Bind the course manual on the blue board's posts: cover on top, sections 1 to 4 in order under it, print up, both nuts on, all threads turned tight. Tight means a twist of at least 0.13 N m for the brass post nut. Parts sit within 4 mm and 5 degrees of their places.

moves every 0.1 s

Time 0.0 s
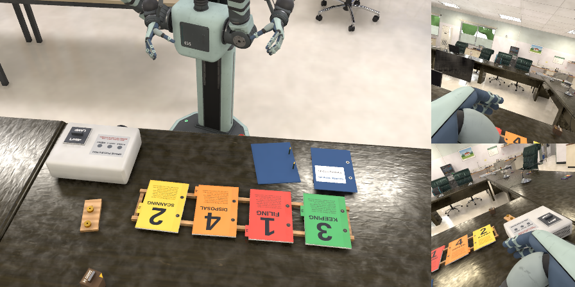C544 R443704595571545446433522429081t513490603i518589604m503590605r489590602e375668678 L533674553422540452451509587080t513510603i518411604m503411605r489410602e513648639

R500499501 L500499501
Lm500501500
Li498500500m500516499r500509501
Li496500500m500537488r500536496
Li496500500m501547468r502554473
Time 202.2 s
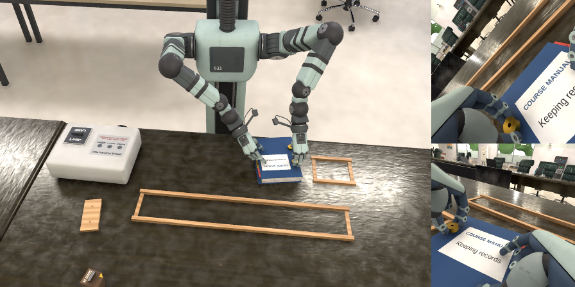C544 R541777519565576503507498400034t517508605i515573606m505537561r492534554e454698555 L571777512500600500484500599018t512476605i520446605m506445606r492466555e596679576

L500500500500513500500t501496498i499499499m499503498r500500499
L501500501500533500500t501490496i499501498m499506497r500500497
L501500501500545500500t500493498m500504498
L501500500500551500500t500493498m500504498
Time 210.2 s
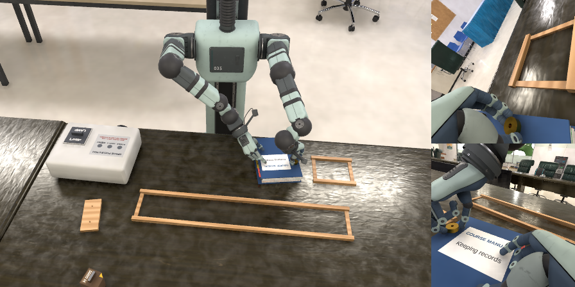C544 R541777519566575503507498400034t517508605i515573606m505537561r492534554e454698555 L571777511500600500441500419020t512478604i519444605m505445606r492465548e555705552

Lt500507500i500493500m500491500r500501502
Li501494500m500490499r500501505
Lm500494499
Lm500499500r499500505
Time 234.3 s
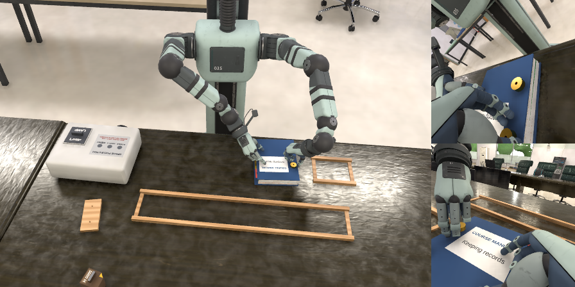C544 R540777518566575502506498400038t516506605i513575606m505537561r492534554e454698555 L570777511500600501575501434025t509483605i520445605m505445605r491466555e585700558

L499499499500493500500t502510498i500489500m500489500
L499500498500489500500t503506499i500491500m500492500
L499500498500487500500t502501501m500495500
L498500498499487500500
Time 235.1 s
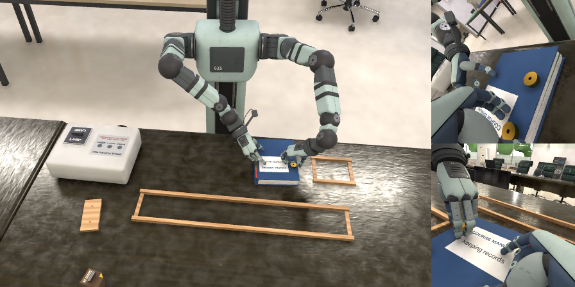C544 R540777518566575502506498400038t517506605i514575606m505537561r492534554e454699555 L569777509500600500592500461039t513487605i520434605m505435605r491466555e590698561

L499499498499492500500
L499500499500492500500
L499500499500493500500
L499500499500494500500
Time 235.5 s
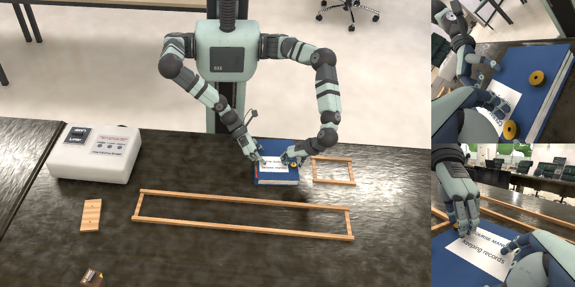C544 R540777518566575502506498400038t517506605i514575606m505537561r492534554e454699555 L569777508500600500596500472039t513487605i520434605m505435605r491466555e592697563

L499499499500495500500
L499499500500495500500
L500500500500495500500
L500500500500496500500
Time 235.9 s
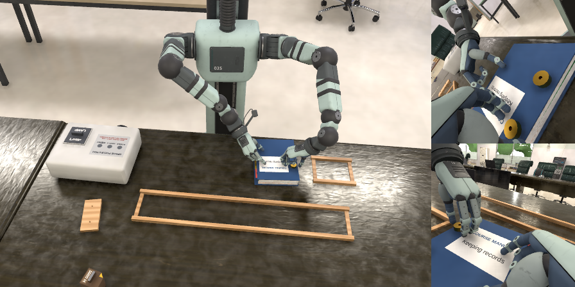C544 R540777518566575502506498400038t517506605i514575606m505537561r492534554e454699555 L569777508500600500598500479039t513487605i520434605m505435605r491466555e593696564

L499500499500497500500
hold
hold
hold
L502500501
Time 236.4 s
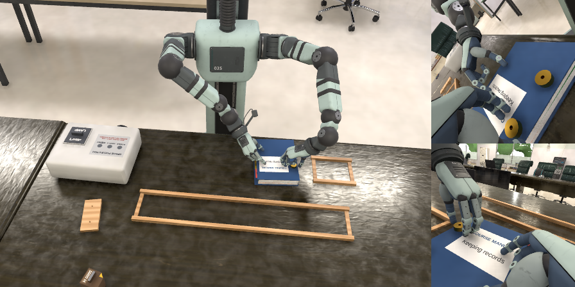C544 R540777518566575502506498400038t517506605i514575606m505537561r492534554e454699555 L569777507500600500598500481039t513487605i520434605m505435605r491466555e593696564

L503501501t500498500i500502500m500502500
Lt500495500i500506500m500505500
Lt500491500i500509500m500508500
Lt500489500i500510500m500510500
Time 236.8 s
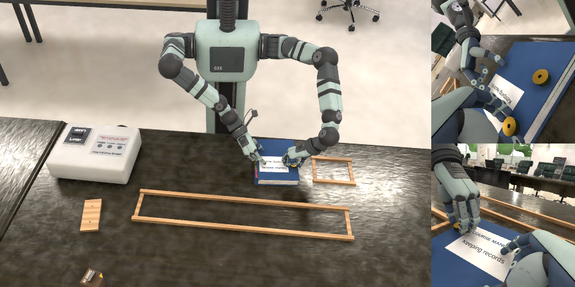C544 R540777518566575502506498400038t517506605i514575606m505537561r492534554e454699555 L569777507500600500598500481026t513480605i520441606m505441605r491466555e594696564

Lt500489500i500511500m500511500
Lt500497499i499503499m500502499
Lt501491497i499504498m500503498r500500499
Lt502482493i498507497m499507496r500500497
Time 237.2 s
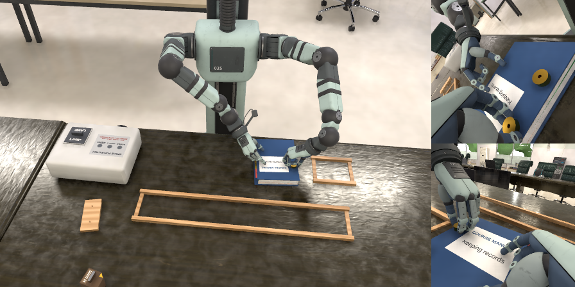C544 R540777518566575502506498400038t517506605i514575606m505537561r492534554e454699555 L569777507500600500598500481017t513476604i520447605m505445605r491466555e594696564

Lt502479492i499509497m499509496
L499499501499505500500
L499499501499511500500i499510497m500510496r500500498
L499499500500516500500t501481493r500500498
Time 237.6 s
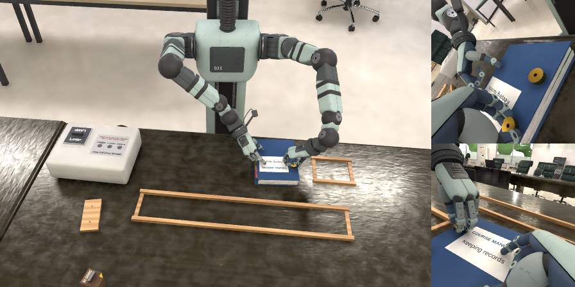C544 R540777518566575502506498400038t517506605i514575606m505537561r492534554e453699555 L570777507500600499596500471015t514474604i520447605m505446604r491466552e593697563

L499499500500519500500r500500498
L499499501500518500500
L499499501500514499500t497481493m500508497r500499498
L500499501500508499500
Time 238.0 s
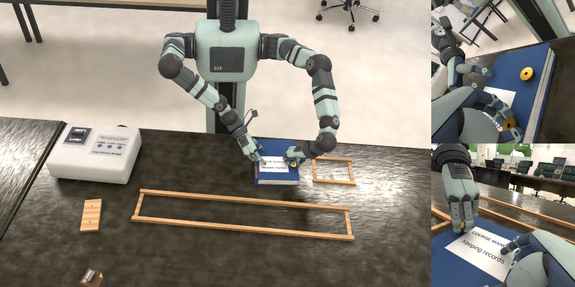C544 R540777518566575502506498400038t517506605i514575606m505537561r492534554e454699555 L570777507500600500586500450014t517474604i520447605m504448604r491465549e588701559

hold
Lt494481493r500499498
hold
L499499501
hold
Lt493481493
hold
L499499501500501500500
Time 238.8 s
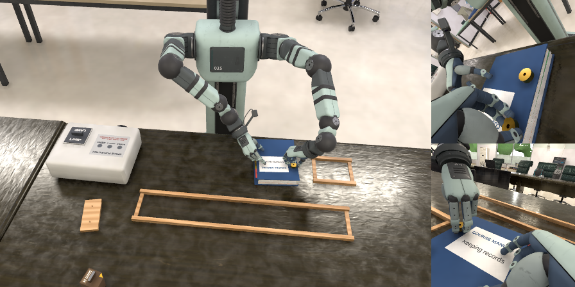C544 R540777518566575502506498400038t517506605i514575606m505537561r492534554e454699555 L570777508500600500586499449014t516474604i521448605m504447605r491464547e588701559

L499499501500505500500
L499499500500510500500
L499499500500512500500
L499499500500512500500t492481492i498508497m501510496
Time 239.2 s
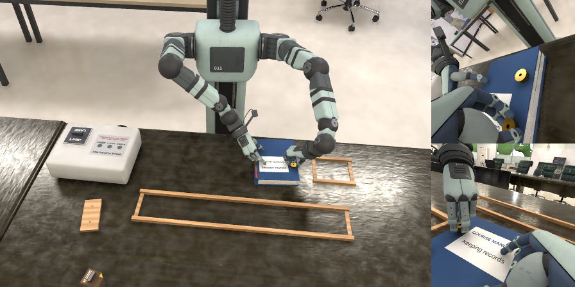C544 R540777518566575502506498400038t517506605i514575606m505537561r492534554e454699555 L570777507500600500579500438014t516474604i520448605m504446605r491464547e586703558

L499499501500508500500
hold
hold
L499499502500507500500t500481493m500509496
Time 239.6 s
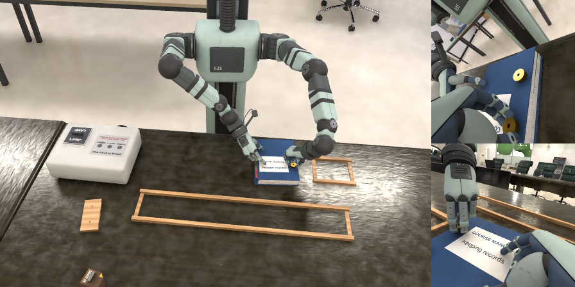C544 R540777518566575502506498400038t517505605i514575606m505537561r492534554e454699555 L570777507500600500575500434014t509474604i520448605m505447605r491464547e584704557

L499499502500513500500
L500500501500516500500
L500500502500515500500
L500499502500510499500
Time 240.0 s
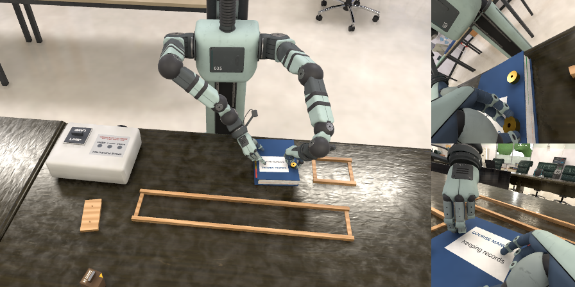C544 R540777518566575502506498400038t517505605i514575606m505537561r492534554e454699555 L570777507500600499560500420015t512475604i520447605m504448604r491464547e581708555

hold
hold
L501500502500504500500
L501500502500507500500
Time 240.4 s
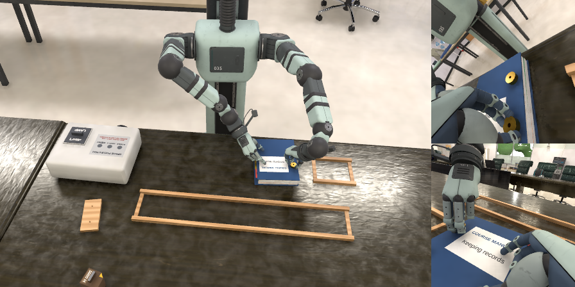C544 R540777518566575502506498400038t517506605i514575606m505537561r492534554e454699555 L570777507500600499556499417015t512475604i520447605m504447604r491464547e580708555

L501499502501508500500
L500500502501508500500
L499500501500506500500
hold
